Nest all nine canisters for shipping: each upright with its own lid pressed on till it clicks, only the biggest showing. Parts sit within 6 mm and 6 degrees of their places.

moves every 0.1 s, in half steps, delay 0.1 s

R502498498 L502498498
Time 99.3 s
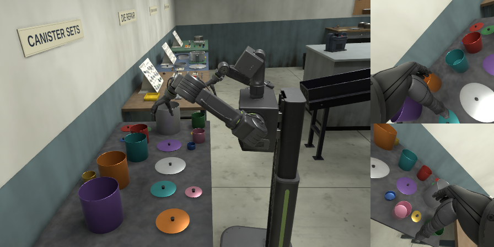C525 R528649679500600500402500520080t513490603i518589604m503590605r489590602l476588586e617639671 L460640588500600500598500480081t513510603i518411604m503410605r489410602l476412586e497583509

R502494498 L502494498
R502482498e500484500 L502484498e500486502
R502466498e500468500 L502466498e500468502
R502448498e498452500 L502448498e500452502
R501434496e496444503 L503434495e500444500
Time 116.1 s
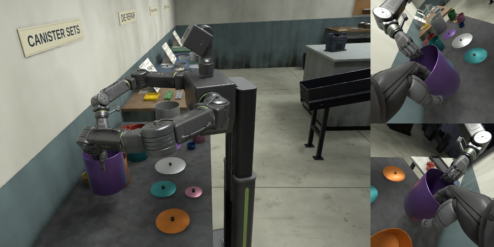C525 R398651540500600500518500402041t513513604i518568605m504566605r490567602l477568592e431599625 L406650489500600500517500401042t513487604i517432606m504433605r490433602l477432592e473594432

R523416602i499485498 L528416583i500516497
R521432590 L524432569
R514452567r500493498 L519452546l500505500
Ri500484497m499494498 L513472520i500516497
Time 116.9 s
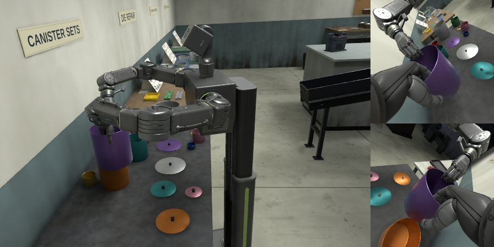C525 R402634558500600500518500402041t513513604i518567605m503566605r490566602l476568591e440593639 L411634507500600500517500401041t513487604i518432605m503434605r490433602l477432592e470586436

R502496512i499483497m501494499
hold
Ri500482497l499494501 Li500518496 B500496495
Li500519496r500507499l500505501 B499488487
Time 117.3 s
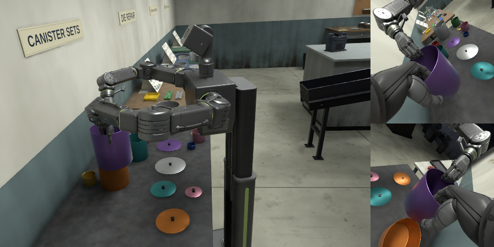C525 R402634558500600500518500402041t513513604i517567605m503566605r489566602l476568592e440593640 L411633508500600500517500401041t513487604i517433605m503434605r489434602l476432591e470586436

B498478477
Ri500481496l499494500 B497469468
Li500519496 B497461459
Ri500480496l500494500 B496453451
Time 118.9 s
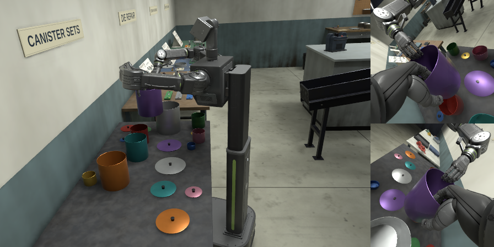C525 R447634709500600499459499409040t513513604i517566605m503565605r490566602l476567592e524593754 L425634663500600500457500409041t513487604i518433606m504434605r490434603l477433592e432585570

Lr500506498 B496459457
B497467465
Rm500495499r500495499l499494501 Li499523495 B498476475
Ri500478495 Lm500505499 B499485484
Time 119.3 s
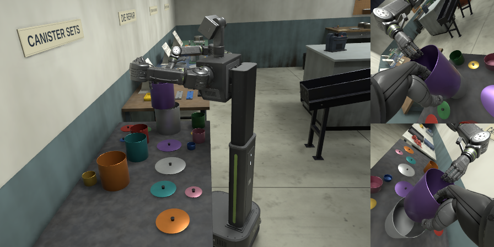C525 R468634736500600499447499415040t513513604i518566605m504565605r490566602l476567592e550593771 L440633693500600500446500416041t513487604i518433606m504434605r490434602l477433592e435586600

Li499523494
hold
Rl498494500 Lr500506499
Ri499478494
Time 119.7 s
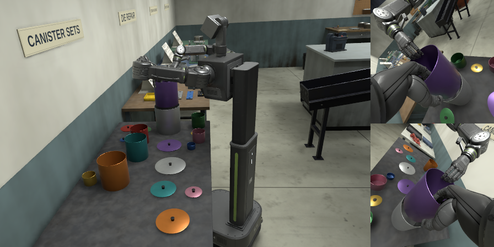C525 R472634741500600499445499416040t513513604i518566605m504565605r490566602l476567592e556593774 L444633699500600500444500417040t513487604i517433605m503434605r490434602l477433592e436586606

Rm500496499r500495500l497495500
Li500523494
hold
Rl497495500
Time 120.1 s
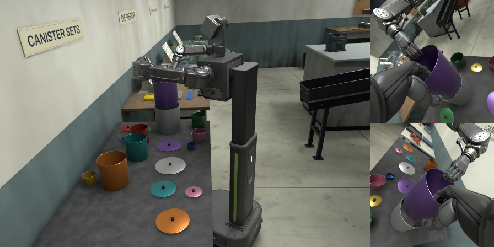C525 R472634741500600500445500416040t513513604i518566605m504565605r489566602l476567592e556593774 L444633698501600500444501417040t513487604i518434605m503434605r490434602l477433592e436586607

Ri499477494 Lr500506500
Li499524493
Rl498495500
hold
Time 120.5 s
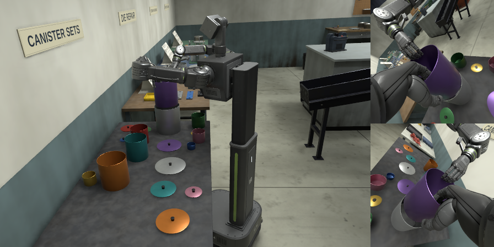C525 R472634741500600500445500416040t513513604i517566605m503565605r489566602l475567592e556593774 L444634698501600500444501417040t513487604i518434605m503435605r490434602l477433592e436586607

hold
R510498511500500500500m500496500 L502498502500500500500r500505499l499505500
R513500522r500496499 L503500504m500505500
R516500526 L501500504l499504500
R513498522m500497499l498496501 Lm500503500l499503500
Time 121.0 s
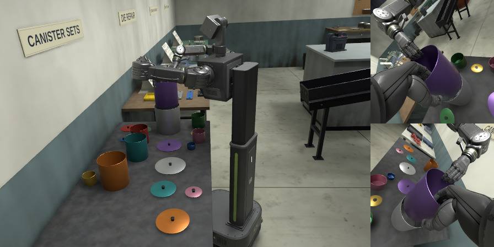C525 R472634741500600499446500416039t513513604i517566605m503565605r489565602l475566592e556593774 L444634699501600500444501417039t513487604i517435605m503436605r489435602l476434592e436586608

Ri500477494 Li500523494
Rr501496499 Lm500503499r500504499l499503500
Ri500476494 Ll498503500
Li499524494r500504499
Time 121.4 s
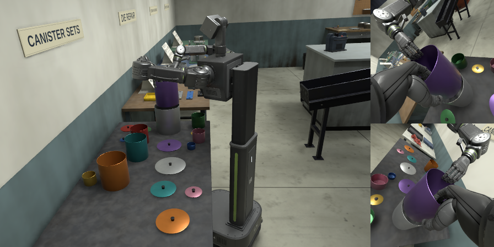C525 R473634743500600499446499416040t513513604i517567605m503566605r489566602l475567592e557594774 L445634701501600500444501417040t513487604i518434605m503435606r489435602l476433592e436586609

R504500512 L491500491r500504499
R496506515m500497499 L485504494
R494514517i500475494 L481514497
R496526515l498496500 L483526494i500525494l499504501
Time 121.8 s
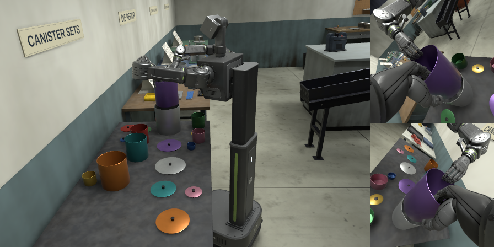C525 R472634743500600499446499416040t513513604i517566605m503566605r490566602l475567592e556594774 L444634701501600500444501417040t513487604i517434605m503434605r489434602l475432591e436586609

R502540512r500497500 L489542492
R507554507502502502500 L494556487500498502500m501503499r501504499l498505501
R511570504 L498572486503498504500e497528490
R511586504505502503500e507530503 L498586484
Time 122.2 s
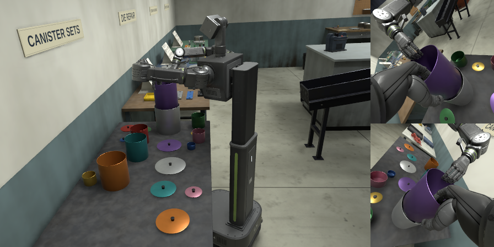C525 R471640744500600499446499416040t513513604i518567605m503566605r490566602l475567592e555596774 L443640702501600500444501417040t513487604i517434605m503434605r489434602l475433592e435589610

R511598504e506532501 L498598484503498504500
R511604504505502503500i499474493m501497499 L498606484503498504500i500525494
R511606504505502503500 L498608484r500504500
R511606506r499497499 L498610484503498504500
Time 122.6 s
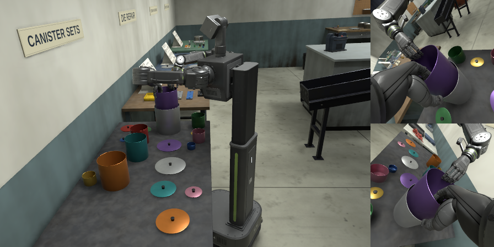C525 R471655743499600500446500416040t513513604i518567605m503566605r490566602l475567592e555601774 L443655701500600502444501417040t513487604i517434605m504434605r490434602l474433592e435595610

R511606506 L498608486i500526493r500503500e501556504
R511606506 L496608486m500503499e501552510
R509600507502502502500i500474493 L496600486
R509590509m500497500 L496592486
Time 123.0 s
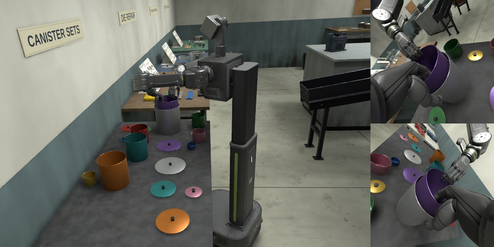C525 R472672743498600501446500416040t513513604i517566605m504566605r489566602l474567592e554609773 L444672701499600503444502417040t513487604i519434606m504434605r490434602l475433592e434604612

R509572509r501497500 L494572489
R509554509 L494554487m499503499r499503500l498504500
R509534509l498495500 L494534487
L496518486i498526492
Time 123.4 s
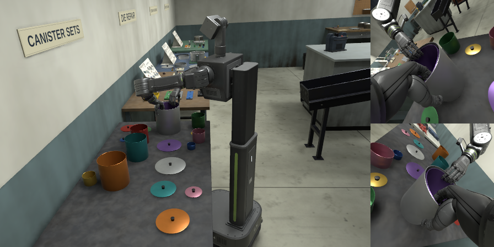C525 R472685743498600502446500416040t513513604i518566605m504566605r489566602l474567592e553616772 L444685701499600503444502417040t513487604i519434606m504435605r490434602l475433592e435611614

Ri499473492
Rl498496500 L494504489500500502500m500502500
R508502511m499497499
L492502489m501502500
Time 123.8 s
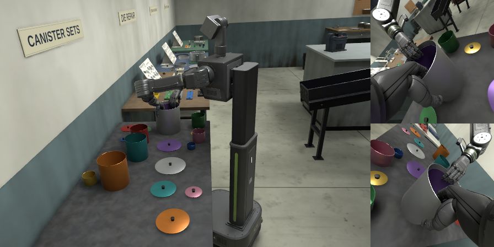C525 R472687742497600502446500416040t513513604i517566605m504565605r490566602l474567592e552617772 L444687701498600503444502417040t513487604i517434605m503435605r489434602l474433592e435612614

Lm501502500r501502499
Rt500497500i501476494m500501500r500501500l499498500e498496500 Lt500503500i500523493m501499500r501499499l499501500
R505502507t500492500i501482496m501507500r500507500l500505500 L495502493t500509500i500517496m501492500r501492500l500495500
R503502504t500489500i501486498m501512500r500511500l503508499 L497502494t500511500i501513498m501488500r501489500l503493499
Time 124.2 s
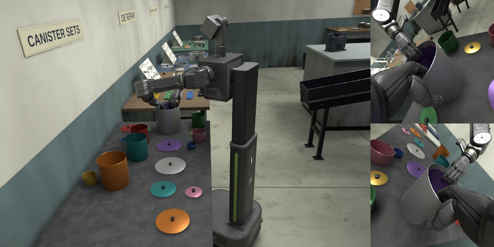C525 R472687743497600502446500416042t512512604i518566605m503566605r490567602l474567592e552617772 L444687701498600504443502418042t513488604i517434605m503434605r490433602l475432592e435613614

R502502500i500487499m501511500r500511500l502507498 L502502500i501512499m500489500r500489500l501495499
R499500496i500489499m500506500r500506500l502504499 L504500501i500510499m499495500r500495500l502494498
R499500496i500491499m500501500l501502500 L504500501i500508499l501495499
R499498496i499493499 L502498500i500505500
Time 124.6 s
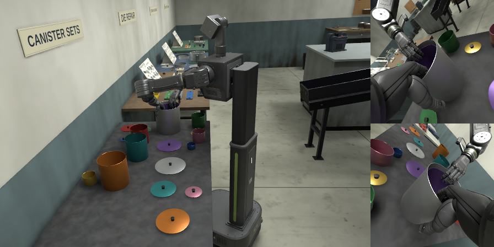C525 R472687742497600502445500416057t512502604i519566606m504577605r490578602l477575591e552616772 L444687701498600503444502417057t513498604i518435605m503423605r490422602l477425591e435613615

R502484498i499496500 L502486500i500502500
R502466498i499499500 L502466498i499500500
R502440500i500501500l500501500 L502440498i499498500e495464493
R502420500i500503500 L502418498i499496500e495454491
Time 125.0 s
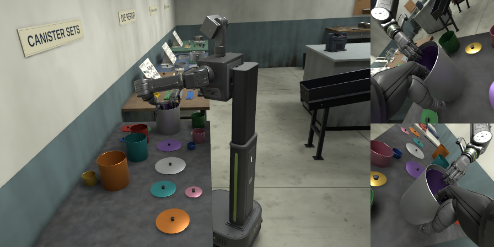C525 R471684742497600502445500416057t512502604i518565606m504577605r490578602l477576591e552615772 L444685701498600503444501417057t513498604i518434605m503423605r490423602l477422590e435612615

R504418497i500505500l499502499 L504418497i500494500e496456488
R504430497i500508500 L504432497i500492500e497462494
R502456498i500508500 L502458498i501493500e499480494
Ri500506500 L500478500e500492498
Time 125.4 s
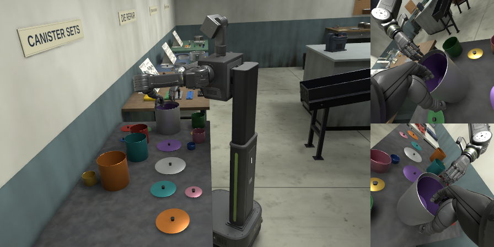C525 R472672742497600503445501416060t512502604i518572606m504577605r490578602l477576591e554609773 L444673701497600503444501417061t513498604i517427606m503423605r490423602l477422590e434604612

Le500502502
Li500499500
R502498498
hold
hold
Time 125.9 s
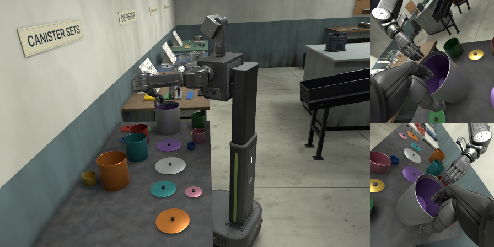C525 R472671742497600502445501416062t512502604i518576606m504577605r490578602l477576591e554608773 L444671701498600503444501417062t513498604i518424606m503423605r490423602l477422590e434603612

R502498498
R499498496 L501500496
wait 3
L502498498
hold
hold
B500503503
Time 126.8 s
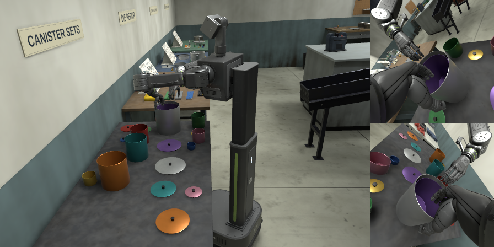C525 R471671742497600502445501416062t512502604i518576606m504577605r490578602l477576591e554608773 L444671701498600503444501417063t513498604i518424606m503423605r490423602l477422590e434603612

B500511511
B500523522
B499535534
B498546546
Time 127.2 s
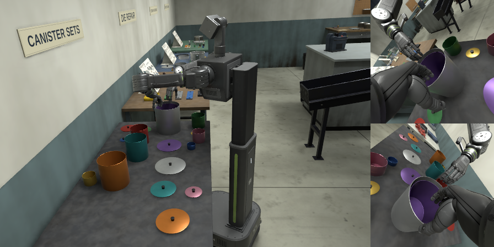C525 R465671735497600502449500414062t512502604i518576606m504577605r490578602l477576591e548608770 L439671693497600502447501415062t513498604i518424606m503423605r490423602l477422590e433603605

B498555555
B497561561
B497565565
B496567567
